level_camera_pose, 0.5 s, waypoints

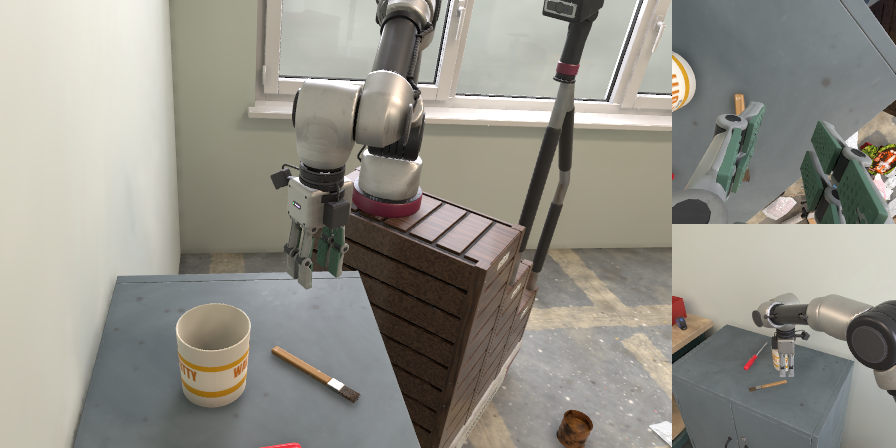R 15 496 734, 1 100 2, 78 -2 63, 45. Camera 1536, 5 50 87, 100 -10 0
R504624433501600502578498563045

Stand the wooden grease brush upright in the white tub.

R494646421501600501557499582045
